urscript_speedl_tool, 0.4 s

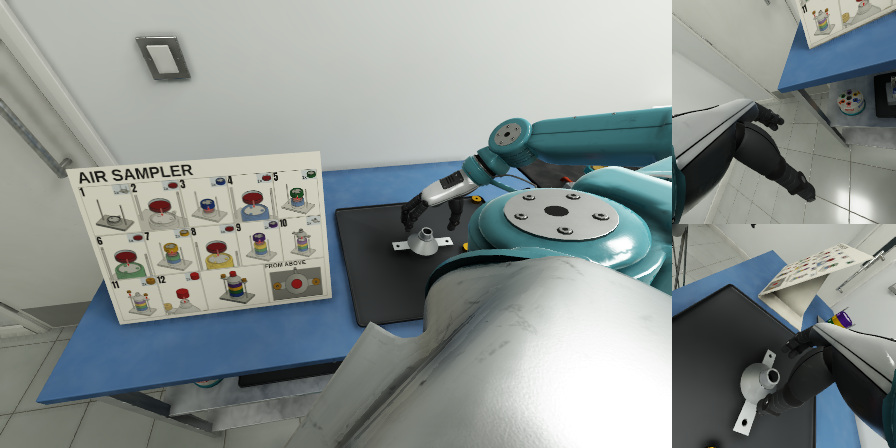R 213 427 410, 0 100 0, -100 0 2, 82, tips 15 -2 125, 21 96 126, 4 95 125. L -353 469 -57, 5 100 -4, 79 -6 -61, 96, tips 15 12 123, 21 -106 124, 4 -106 125. Base. Head -53 46. Camera 1361, 0 72 70, 100 0 0

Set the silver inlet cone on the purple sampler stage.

speedl(in_tool([0.000, 0.000, 0.042, 0.00, 0.00, 0.00]), a=5) # right
rq_move(115) # right
set_thumb([0.001, 0.036, 0.000]) # right
set_index([0.000, -0.040, 0.000]) # right
set_middle([0.000, -0.045, 0.000]) # right
speedl(in_tool([0.000, 0.000, 0.000, 0.00, 0.00, 0.00]), a=5) # left
rq_move(0) # left
set_thumb([0.000, 0.000, 0.000]) # left
set_index([0.000, 0.000, 0.000]) # left
set_middle([0.000, 0.000, 0.000]) # left
set_base([0.000, 0.000, 0.000])
set_head([0.00, 0.00])
